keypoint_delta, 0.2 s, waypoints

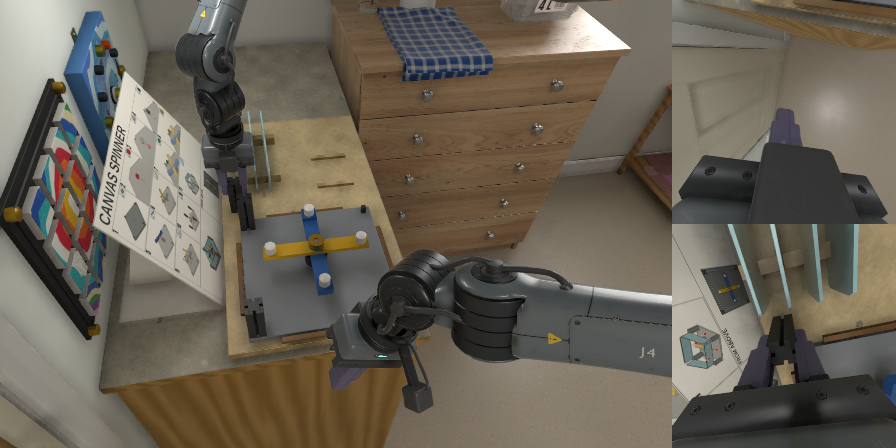R -187 683 712, 0 100 0, 99 0 15, 29. L 29 607 266, -37 93 -7, 91 37 18, 0. Base. Camera 1572, 3 74 67, 100 -4 0

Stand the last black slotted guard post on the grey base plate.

R503478500529500505471500497 L499500500 B500500500
